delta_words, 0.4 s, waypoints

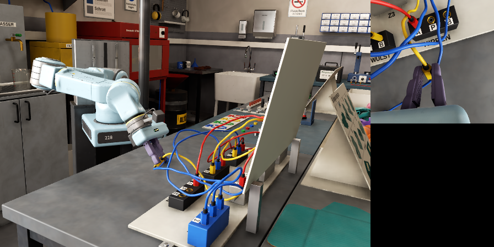R -60 305 827, 52 78 -35, -56 1 -83, 15. Camera 393, 1 24 97, 100 -4 0

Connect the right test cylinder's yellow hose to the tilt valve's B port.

R right 1 up 8 near 50 tipnear 12 ccw 5 tipright 20 close 15
